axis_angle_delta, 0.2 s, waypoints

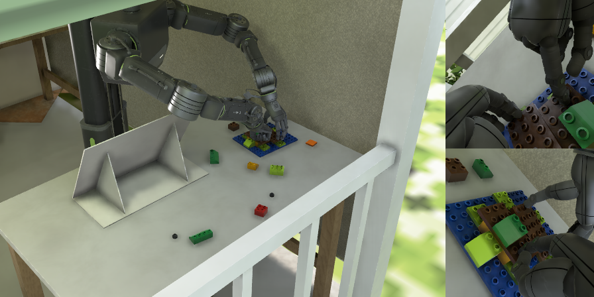R 496 -18 43, -3 -8 -100, 34 94 -8, 0, tips 28 65 79, 24 93 102, 5 34 54, -8 32 50, -18 31 46. L 529 91 46, -11 9 -99, -79 59 14, 76, tips 10 4 104, 18 -81 105, 3 -89 107, -10 -81 102, -23 -79 90. Base. Camera 807 -1603 1077, -22 81 -55, 96 27 0

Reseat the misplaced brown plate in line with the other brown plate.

right position: -0.4 -0.1 -1.6; rotation: -0.95 0.26 0.19 4.0; thumb: 0.0 0.0 0.0; index: 0.4 -1.0 0.3; middle: 0.0 0.0 0.0; ring: 0.0 0.0 0.1; little: 0.0 0.0 0.0
left position: -0.1 0.4 -1.5; rotation: 0.37 0.93 0.05 1.6; gripper: 5.7; thumb: 0.2 -1.5 0.2; index: -0.1 0.6 0.1; middle: 0.0 0.5 -0.1; ring: 0.0 -0.1 0.0; little: 0.0 -0.2 -0.1
base: 0.0 0.1 0.0
